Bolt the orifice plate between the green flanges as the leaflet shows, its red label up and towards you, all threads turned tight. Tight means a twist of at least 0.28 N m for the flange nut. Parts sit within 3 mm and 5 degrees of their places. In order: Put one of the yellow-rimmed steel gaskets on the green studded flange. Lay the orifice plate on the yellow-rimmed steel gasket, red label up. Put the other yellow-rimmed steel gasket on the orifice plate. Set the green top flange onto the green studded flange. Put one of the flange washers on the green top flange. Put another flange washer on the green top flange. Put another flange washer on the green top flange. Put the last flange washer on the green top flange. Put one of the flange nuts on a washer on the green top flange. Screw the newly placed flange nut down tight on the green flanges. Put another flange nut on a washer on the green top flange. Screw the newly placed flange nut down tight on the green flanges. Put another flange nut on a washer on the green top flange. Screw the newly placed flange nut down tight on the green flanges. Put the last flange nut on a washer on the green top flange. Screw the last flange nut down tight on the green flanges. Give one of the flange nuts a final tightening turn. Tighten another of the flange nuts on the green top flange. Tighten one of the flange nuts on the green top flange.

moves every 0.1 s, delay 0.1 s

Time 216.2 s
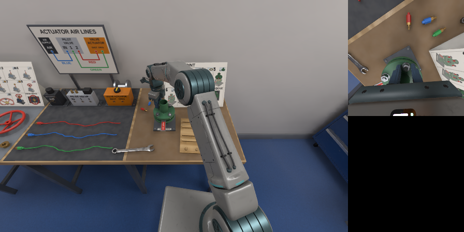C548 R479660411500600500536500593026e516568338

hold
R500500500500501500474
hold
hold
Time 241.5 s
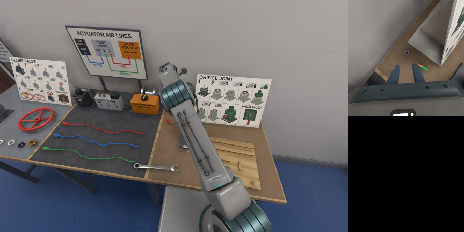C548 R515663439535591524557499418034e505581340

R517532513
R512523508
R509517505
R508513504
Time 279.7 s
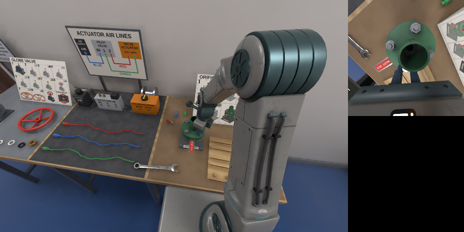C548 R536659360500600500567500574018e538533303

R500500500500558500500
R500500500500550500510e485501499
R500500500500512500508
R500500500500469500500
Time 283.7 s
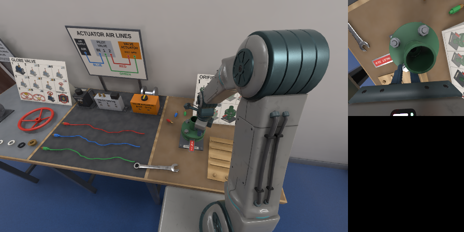C548 R536660360500600500551500586018e539533303

R500500501500556500500
R500500500500486500500
hold
hold
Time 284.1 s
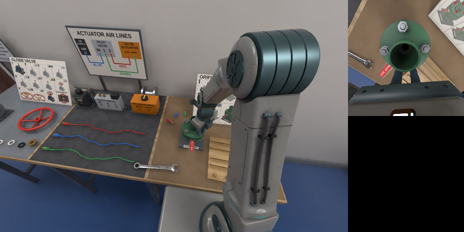C548 R536660360500600500570500571019e537533303

hold
hold
R500500500500513500500
R500500500500528500500
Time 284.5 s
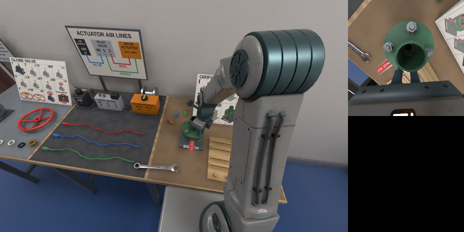C548 R536660360500600500567500574018e538533303

R500500500500536500500
R500500499500535500500
R500500499500523500500
hold
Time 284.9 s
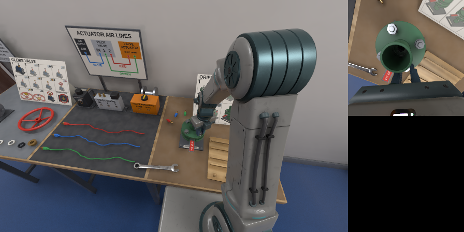C548 R536660360500600500593500536020e535533303

hold
hold
R500500500500501500510
R500500500500501500507
hold
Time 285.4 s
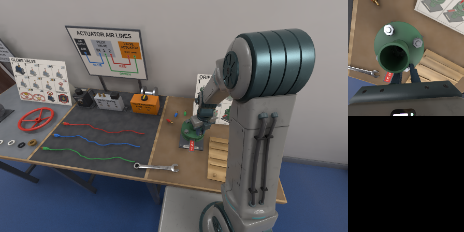C548 R536660360500600500594500533024e535533303

R500500500
hold
hold
R501493498
R504486497500501500500
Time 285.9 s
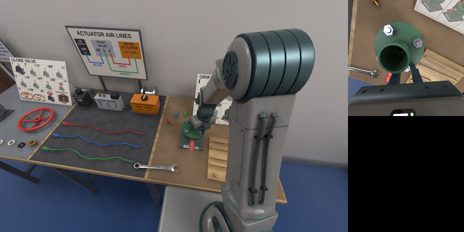C548 R536660360500600500595500532027e535533303

R510484497500508500500
R516487500500517500500
R521491508500527500500
R522494516500534500500
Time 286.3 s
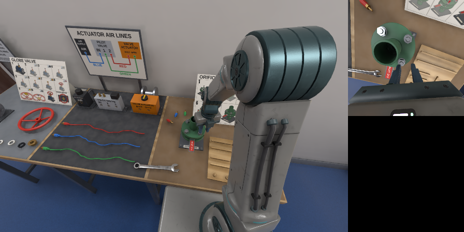C548 R541654359500600500599500516027e536531298

R517497522500536500500
R510499526500536500500e490510519
R501501528500537500500
R492502529500537500500
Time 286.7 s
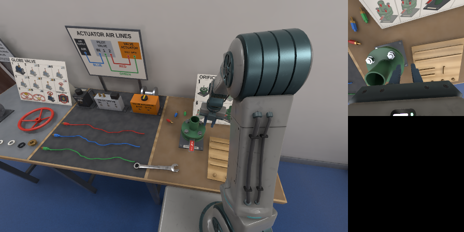C548 R547652369500600500593500464027e535533303

R486505524500535500500
R483507517500531500500
R484511507500523500500
R487513500500515500500
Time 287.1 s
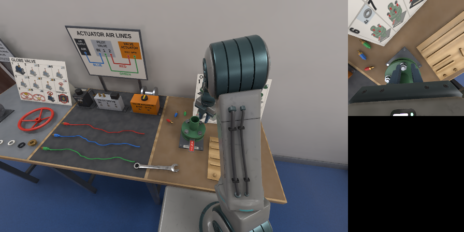C548 R541655377501600500567499425027e528538311

R493512498501507500500
R498510499
R500506500
R500502500
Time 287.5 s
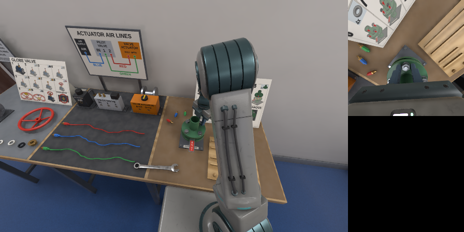C548 R539660377501600500559500419027e525540313

hold
hold
hold
R500500500500500500473
hold
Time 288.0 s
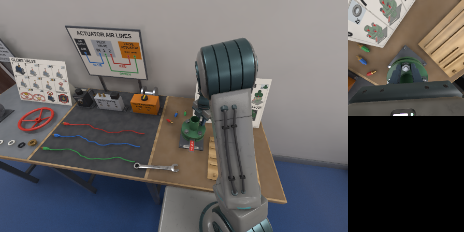C548 R539660377501600500559500420027e525541313

hold
hold
R500500500500502501500
R500500500500512501500
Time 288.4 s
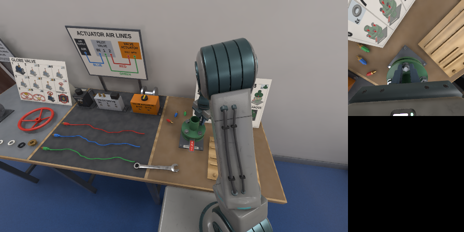C548 R539660377501600500559500419018e525541313

R500500500500524500500
R500500500500530500500
R500500500500531500500
R500500500500531500500
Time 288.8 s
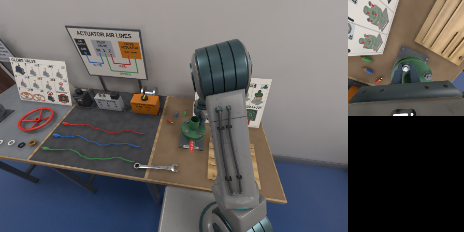C548 R539660377500600500530500405018e523541313

R500500500500529500500
R500500500500519500500
hold
hold
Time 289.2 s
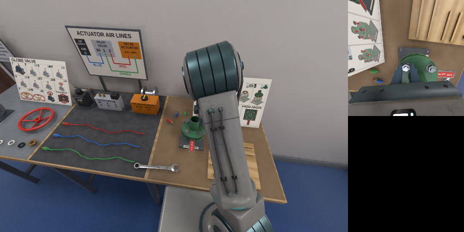C548 R539660377500600500498500400019e519542313

hold
R500500500500501500510
R500500500500501500508
hold
hold
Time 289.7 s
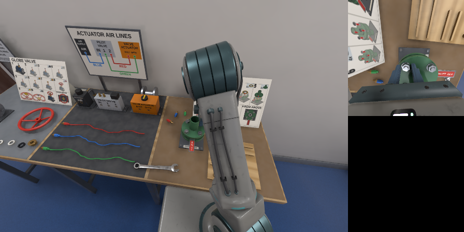C548 R539660377500600500497500400028e519542313

hold
hold
R502492500
R504485500500498500500
R508484497500488500500e506493491
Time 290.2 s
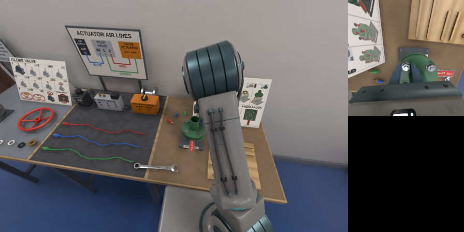C548 R539658377500600500497500400027e519542313

R512488494500477500500
R514492491500469500500
R515495489500465500500
R514498488500462500500
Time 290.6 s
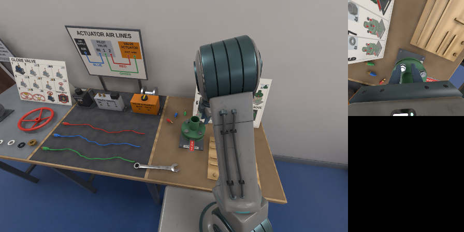C548 R544653374500600500532500405027e524538309

R513499487500462500500
R511499486500462500500
R508499484500462500500
R502500483500462500500
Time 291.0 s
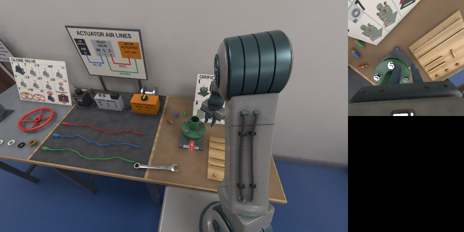C548 R549652369500600500577500436027e531535305

R495500484500462500500
R489500487500462499500
R486501489500463499500
R485501491500463500500
